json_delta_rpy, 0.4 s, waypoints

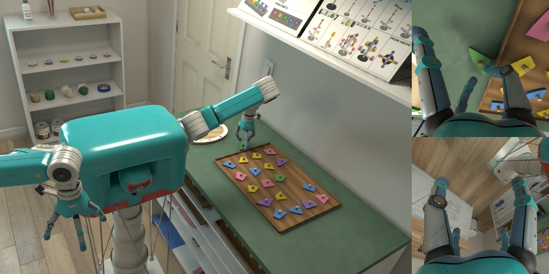R 341 -245 323, 0 0 -100, 0 100 0, 126, tips 0 -73 123, 72 0 123, 0 72 123, -72 0 123. L -130 666 56, -1 1 -100, 51 86 0, 21, tips 0 17 123, 95 0 110, 0 -17 123, -92 0 112. Base. Camera 1044 -318 1094, -69 44 -57, 48 87 9

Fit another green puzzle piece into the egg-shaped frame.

{"right": {"position": {"x": -0.1, "y": -0.1, "z": 0.0}, "index": {"index_x": -0.1, "index_y": 0.0, "index_z": 0.0}, "middle": {"middle_x": 0.0, "middle_y": -0.1, "middle_z": 0.0}, "ring": {"ring_x": 0.1, "ring_y": 0.0, "ring_z": 0.0}}, "left": {"position": {"x": -2.2, "y": 4.0, "z": -8.0}, "rotation": {"roll": -0.3, "pitch": -0.4, "yaw": 0.5}, "grip": 0.16, "thumb": {"thumb_x": 0.0, "thumb_y": -0.1, "thumb_z": 0.0}, "index": {"index_x": 1.2, "index_y": 0.0, "index_z": -1.0}, "middle": {"middle_x": 0.0, "middle_y": 0.1, "middle_z": 0.0}, "ring": {"ring_x": -3.8, "ring_y": 0.0, "ring_z": -3.8}}, "base": {"forward": 0.0, "left": 0.1, "turn_left": 0.0}}
